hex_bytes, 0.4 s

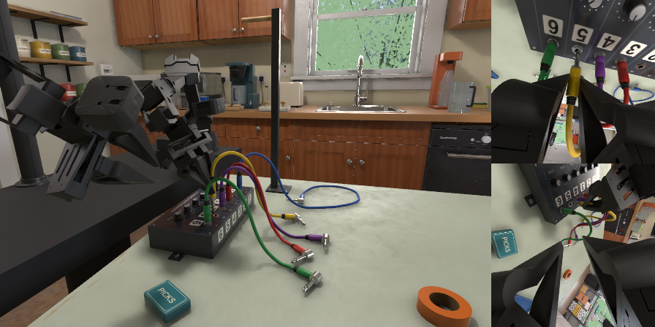R -136 116 389, 53 63 56, 15 -73 67, 26. L -66 188 519, 55 82 -17, 33 -2 95, 12. Camera 295, 0 27 96, 100 2 0

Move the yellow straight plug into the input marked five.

8008008008008008009CD7DC7FB828800800800F9D
